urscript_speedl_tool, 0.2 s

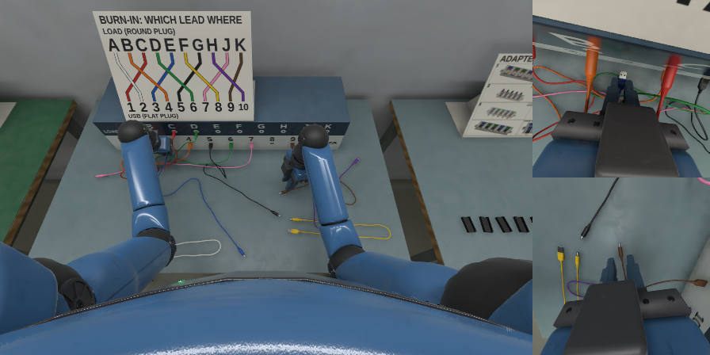R 74 733 372, -21 97 -7, -30 0 95, 21. L -360 746 504, 0 93 37, 100 0 0, 13. Base. Head 0 62. Camera 803, 0 88 47, 100 0 0

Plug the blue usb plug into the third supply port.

speedl(in_tool([0.000, 0.000, 0.000, 0.00, 0.00, 0.00]), a=5) # right
rq_move(198) # right
speedl(in_tool([0.024, 0.005, 0.009, 0.00, 0.04, 0.00]), a=5) # left
rq_move(255) # left
set_base([0.000, 0.000, 0.00])
set_head([0.00, 0.00])
